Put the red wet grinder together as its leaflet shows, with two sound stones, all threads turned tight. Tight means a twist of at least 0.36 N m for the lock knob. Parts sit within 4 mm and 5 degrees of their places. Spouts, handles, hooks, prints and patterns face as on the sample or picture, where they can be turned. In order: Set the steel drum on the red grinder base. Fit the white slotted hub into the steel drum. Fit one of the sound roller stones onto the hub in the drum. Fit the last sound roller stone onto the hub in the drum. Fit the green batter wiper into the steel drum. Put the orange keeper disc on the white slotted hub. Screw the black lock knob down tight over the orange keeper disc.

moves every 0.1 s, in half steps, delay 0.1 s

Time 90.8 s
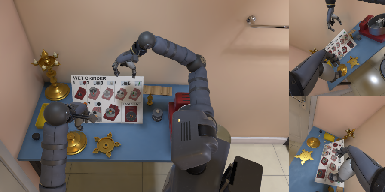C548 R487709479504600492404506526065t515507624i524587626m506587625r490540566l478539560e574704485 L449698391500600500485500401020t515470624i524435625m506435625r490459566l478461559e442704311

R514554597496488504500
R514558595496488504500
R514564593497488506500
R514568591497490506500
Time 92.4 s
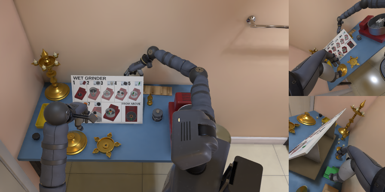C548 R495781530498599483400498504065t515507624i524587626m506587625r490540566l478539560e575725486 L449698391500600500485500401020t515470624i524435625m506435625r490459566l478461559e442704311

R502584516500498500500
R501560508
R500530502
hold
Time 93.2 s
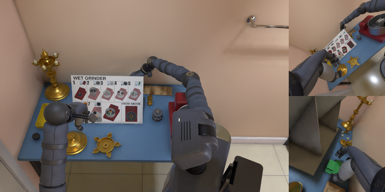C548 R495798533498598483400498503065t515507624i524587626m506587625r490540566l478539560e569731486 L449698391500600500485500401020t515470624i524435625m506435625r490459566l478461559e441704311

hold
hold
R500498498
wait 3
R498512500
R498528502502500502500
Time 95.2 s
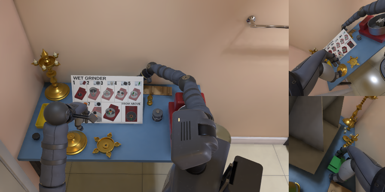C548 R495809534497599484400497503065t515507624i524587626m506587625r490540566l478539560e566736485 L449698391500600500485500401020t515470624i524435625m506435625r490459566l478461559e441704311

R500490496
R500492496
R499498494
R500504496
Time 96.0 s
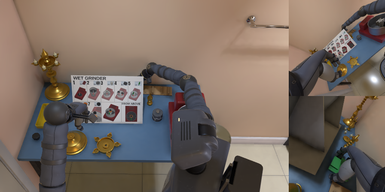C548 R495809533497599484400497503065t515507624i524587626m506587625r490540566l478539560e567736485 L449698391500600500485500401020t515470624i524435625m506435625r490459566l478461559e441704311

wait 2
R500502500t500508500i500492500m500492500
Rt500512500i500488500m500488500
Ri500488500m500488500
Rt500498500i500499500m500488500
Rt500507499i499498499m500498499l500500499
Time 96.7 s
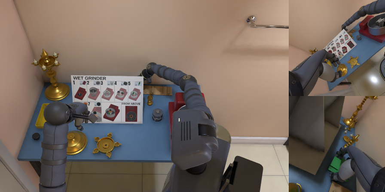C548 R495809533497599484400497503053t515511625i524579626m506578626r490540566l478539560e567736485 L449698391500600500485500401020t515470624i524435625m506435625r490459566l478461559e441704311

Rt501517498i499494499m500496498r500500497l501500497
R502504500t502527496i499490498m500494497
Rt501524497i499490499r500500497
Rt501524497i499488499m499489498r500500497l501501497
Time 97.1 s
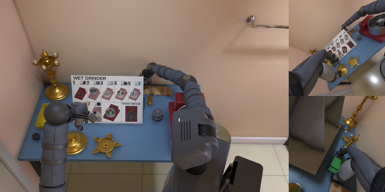C548 R495809533497599484400497503052t515512624i524579625m507578625r490540563l479539557e567736485 L449698391500600500485500401020t515470624i524435625m506435625r490459566l478461559e441704311

hold
Rt501523496r500500497
Ri499488498r500501497l500500498
R500500500 L502502502500502500500t500506500i500495500m500495500
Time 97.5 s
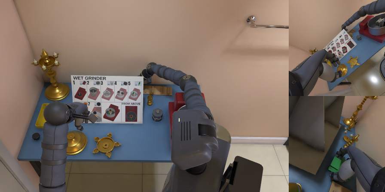C548 R495809533497599484400497503051t515512625i523579626m506578625r490540560l479540554e567736485 L449698391500600500485500401020t515470624i524435625m506435625r490459566l478461559e441704311

R500484500r500501497l500500498 L512510503496510502500t500512500i500488500m500488500
R500460500 L525520505493520507500i500489500
R506426495498498500500e525460509 L537528506489528509500
R509400491496496500500r500501499l500501499e533448507 L543532506489532509500
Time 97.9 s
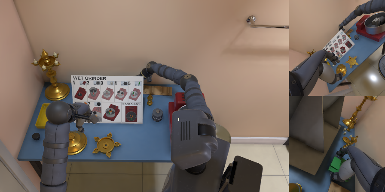C548 R495803532497599484400498502051t515512624i523579625m506578625r490541557l479540552e570732486 L452701392497600496476496403041t515481624i524425625m506424625r490459566l478461559e442705314

R515388488496494498500e535454504 L543532506489534511500
R517388486496492498500 L543532506489536513500
R519390486494492497500r499501499l500501499 L543534506491534513500e504496516
R518390484494490497500 L545534505491534513500e503490506
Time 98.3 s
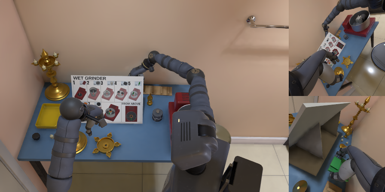C548 R498780530499598481400498498051t515512624i523579625m506578625r490542557l478541551e577723486 L461708393486599490453485413044t515482624i524424625m506423625r490459566l478461559e442706318

R518390478494490497500 L545534503491534513500e503494512
R519392472494490497500 L543534506493534513500e504502520
R521396466492488497500 L543534506494534515500e506494519
R520400460491486495500 L543534506495534515500e505486510
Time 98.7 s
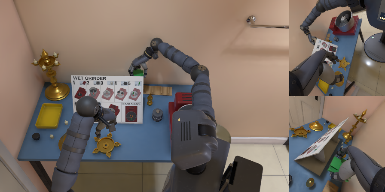C548 R502757525503597476400500491051t515512624i523579625m506578625r490542556l478542551e580718486 L470716394474596490435475428044t515482624i524424625m506423625r490459566l478461559e443705322

R520406446489484495500 L545534503495534515500e507478507
R519414432489482493500 L545534503497534514500e507480507
R519434418487482491500 L543534504499534514500e508488515
R516452406487480491500 L543534504500534516500
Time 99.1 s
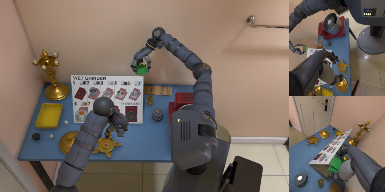C548 R507738512510595470402503479051t515512624i523579625m506578625r490542556l478542551e582715486 L478723395461592496423465448044t515482624i524424625m506423625r490459566l478461559e445701324

R513474396485478490500 L543534504500534516500
R509490391485478490500 L542534502502534516500
R502504387485478488500 L542534502501532514500
R498512388485478488500 L542536502503532514500
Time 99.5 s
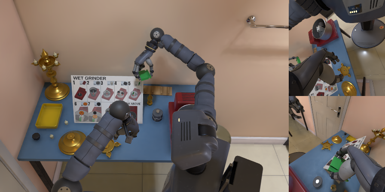C548 R510733490522591464407508464051t515512624i523579625m506578625r490542556l478542551e586716485 L487730396450587507417455468044t515482624i524424625m506423625r490459566l478461559e446702330

R494518386484478486500 L542536502503534514500
R488520387484478486500 L540534502506534515500
R480520387486478483500 L540534502506534515500
R476520390486476483500e454496507 L540534502507534513500
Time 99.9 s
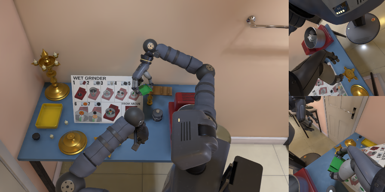C548 R509736466537584460416513448051t515512624i523579625m506578625r490542556l478542551e583716486 L496737398445580523417446487044t515482624i524424625m506423625r490459566l478461559e448704335

R470520388484476482500e436490507 L540536502507534513500
R466518389486476479500 L538536500507534513500
R464520391488474479500 L536532500507530511500
R467524393488472479500 L528524501507526507500
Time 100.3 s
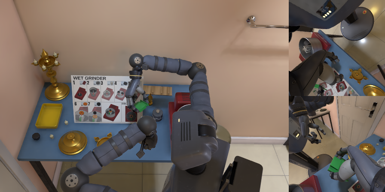C548 R503740440559571462431519430051t515512624i523579625m506578625r490542556l478542551e567715487 L505745399445572542422437506044t515482624i524424625m506423625r490459566l478461559e450707340

R471534392488472479500 L516514500504516504500
R475540394490470479500e391510481
R481548397494470479500
R488550403494472483500 L500500498
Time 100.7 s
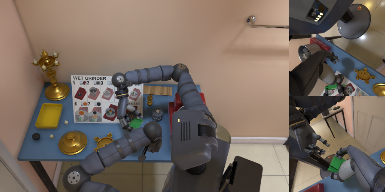C548 R498747421575560471450523417051t515512624i523579625m506578625r490542556l478542551e544718483 L507747399447570548424436510044t515482624i524424625m506423625r490459566l478461559e450708341

R496544426497480486500
R501530452499486492500
R502516478
hold
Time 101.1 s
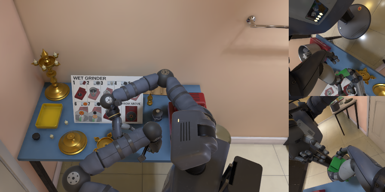C548 R498755407583552481464525410051t514512624i523579625m506578625r490542556l478542551e533722478 L507747399447570548424436510044t515482624i524424625m506423625r490459566l478461559e450708341

R500500500498500500500
Rt503524496m500489497r500501500
L500500500
hold
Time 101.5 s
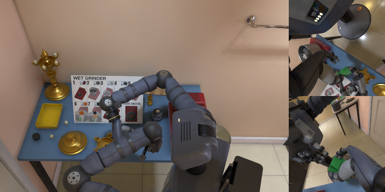C548 R498755407583552481465524410051t515512624i523579625m506578625r490543556l478542551e533722478 L507747399447570548424436510044t515482624i524424625m506423625r490459566l478461559e450708341

hold
L493506507t500495500i500505500m500504500
L485514514498500496500
L480520518i500505500m500504500
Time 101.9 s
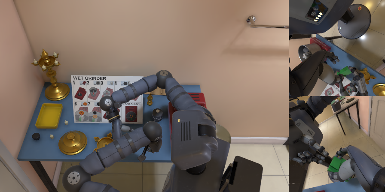C548 R498755407583552481464524410051t515512624i523579625m506578625r490543556l478542551e533722478 L506748400447571547424436510040t515480624i524426625m506425625r490459566l478461559e450709340

L478524518498500496500t500497500i500505500m500504500
L478526518t500497500i500505500m500504500
L482526518i500505500m500504500
L485520514t500497500i500505500m500504500
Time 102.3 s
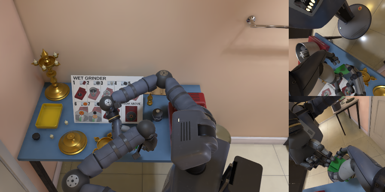C548 R498755407583552481464524410051t515512624i523579625m506578625r490543556l478542551e533722479 L502753404449573546422438511030t515476624i524432625m506430625r490459566l478461559e449714339

L489514509t500497500i500505500m500504500
L494508505i500505500m500504500
Lt499497500i500505500m500504500
Lt499497500i500505500m500504500
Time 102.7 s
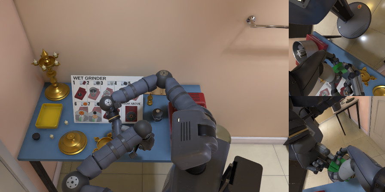C548 R498755407583552481464524410051t515512624i523579625m506578625r490543556l478542551e533722479 L500756406449573546422438511021t516473624i524438625m506435625r490459566l478461559e448715339

Lt500497500i500505500m500504500
Lt500496500i500505500m500504500
Lt500496500i500501499m500504500
Lt500496500i499500499m500504500
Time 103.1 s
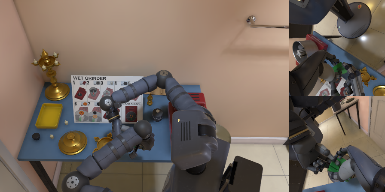C548 R498755407583552481464524410051t515512624i523579625m506578625r490543556l478542551e533722478 L500756406449573546422438511013t515469624i524442626m506440625r490459566l478461559e448715339

Lt500501500m500504500
Lt500497499i499503499m500501499
Lt501489496i499507498m500505497r500500498l501500499
Lt502480494i498511497m500508496r500500497l501500497
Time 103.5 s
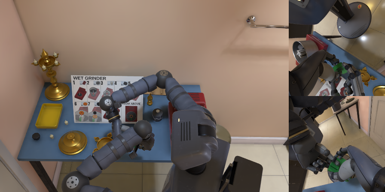C548 R498755407583552481464524410051t515512624i523579625m506578625r490543556l478542551e533722478 L500756406449573546422438511011t515468624i524442625m506442625r490459566l478461559e448715339

Lt502478492i498511496m499510495
Rt501523496 Li498511496r500500497
Li498512496r500500497l500500498
Rt500518498i500491499m500492498 Ll500500498
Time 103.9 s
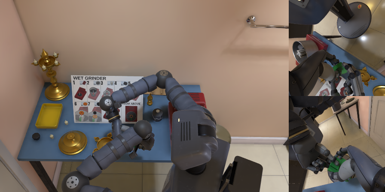C548 R498755407583552481464524410051t515512624i523579625m506578625r490543556l478542551e533722478 L500756406449573546422438511008t515466624i523443625m506442625r490460562l479461556e448715339

Rt500506500i500497500m500497500 Lt502480493r500500497l501499498
R496498500t500499500i500501500m500501500 Ll501499498
R490494501t500498500i500502500m500502500 Lr500500497l500499498
R482488504t500497500i500503500m500503500
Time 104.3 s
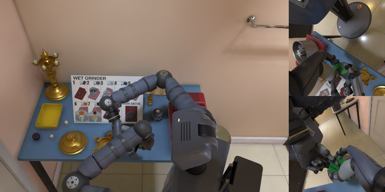C548 R497755407583552481464524410055t515510625i524581625m506579625r490543556l478542551e532722478 L500756406449573546422438511009t515467624i523443626m506443624r490460559l479460553e448715339

R469480507t500497500i500504500m500504500e477484490 Lt502479492m500509496r500499498l500500498
R459474508t500495500i500507500m500508500r500498504l500498504
R462476506t500497500r500499504l500499503
R474482505r500498507l501498506 Lr499499499l500499499
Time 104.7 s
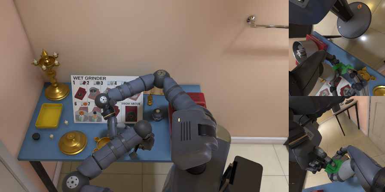C548 R490751408583552481464524410064t515506625i524586625m506585625r490542558l478541553e527720475 L500756406449573546422438511008t515466624i523443626m506442625r491459557l479459552e448715339

R486490503
Rr500500504l500500503
Rr500500502l500500502 Lr500499499
Rr500500502
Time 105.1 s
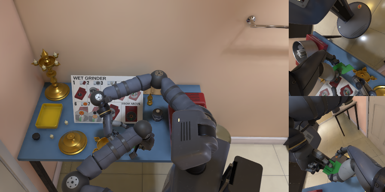C548 R488749409583552481464524410068t515505625i524588625m506588625r490541564l478540558e526719475 L500756406449573546422438511008t515466624i524443626m506442625r490458556l478458551e448715339

hold
Rl501500501
R502502500r500500501
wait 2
R500500500
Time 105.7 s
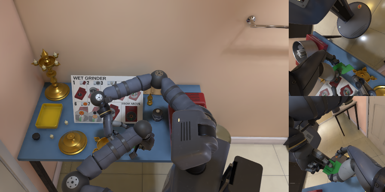C548 R488749409583552481464524410068t515505625i524588625m506588625r490541566l479539559e526719475 L500756406449573546422438511008t515466624i524443626m506442625r490457556l478458551e448715339

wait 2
R496492519503502506500 L514484501500502500500
R492484541503504514500 L526468501500504500500
R487472572506508523500 L522446496
R484466594507510531500e549470523 L505432491
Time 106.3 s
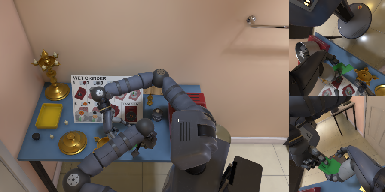C548 R486746417578560480459523412068t515505625i524588625m506588625r490541566l479539559e530717477 L504750406450573547422438512008t515466624i524443626m506442625r490457556l478458551e450711341

R479462605510510535500 L486438497500498500500
R479460607512508535500 L476456503
R479460605512508533500 L480476504500498500500
R480464601511510531500
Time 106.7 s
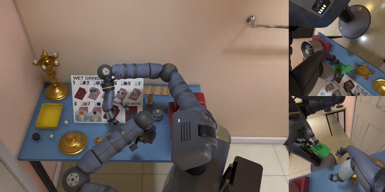C548 R481739440558579480448518416068t515505625i524588625m506588625r490541566l479539559e540712481 L500740405450573546422438512008t515466624i524443626m506442625r490457556l478458551e450707339

R484472580509508525500e527484507
R490480555508504517500e512484503
R495490527505502510500
hold
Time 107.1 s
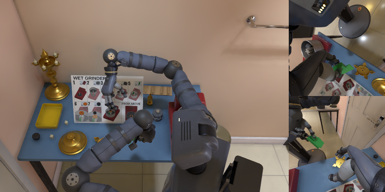C548 R478735453546587482442514420068t515505625i524588625m506588625r490541566l479539559e544709482 L500740406449573546422438511008t515466624i524443626m506442625r490457556l478458551e450707339

hold
hold
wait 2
B500500497
B500500489
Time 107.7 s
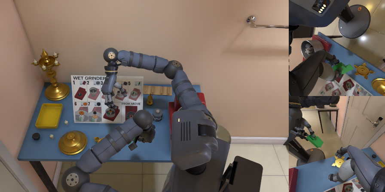C548 R478735453546587482442514420068t515505625i524588625m506588625r490541566l479539559e544709482 L500740406449573546422438511008t515466624i524443626m506442625r490457556l478458551e450707339

B500500476
R502500502 L502500502 B500500462
R505500503 L505500503 B500500450
B500500440
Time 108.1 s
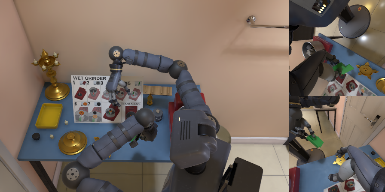C548 R489735461544587478434514426068t515505625i524588625m506588625r490541566l479539559e558709483 L506740412454573551424438519008t515466624i524443626m506442625r490457556l478458551e450707351

B500500433
R502498499 B500500427
B500500424
B500500422
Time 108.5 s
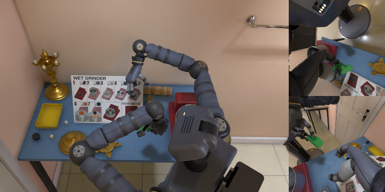C548 R511735472539587470422514439068t515505625i524588625m506588625r490541566l479539559e587709481 L519740421464573559428438533008t515466624i524443626m506442625r490457556l478458551e453707374

R502500499 B500500423
B500500426
B500500432
B500500439
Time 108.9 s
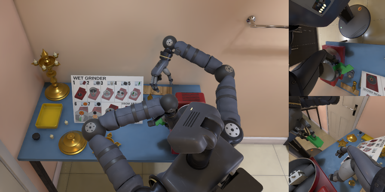C548 R541735480531587462410514458068t515505625i524588625m506588625r490541566l479539559e616709472 L537740428478573565438438548008t515466624i524443626m506442625r490457556l478458551e462707397

B500500448
R497500500 B500500459
B500500472
R496500498 B500500485
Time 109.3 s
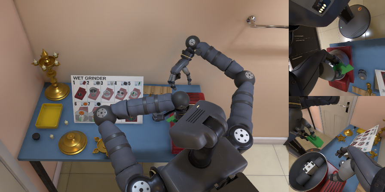C548 R561735482525587458405514472068t515505625i524588625m506588625r490541566l479539559e631709464 L550740431488573568445438556008t515466624i524443626m506442625r490457556l478458551e470707409

R493498498 L496498498
hold
L497500500
R501500499
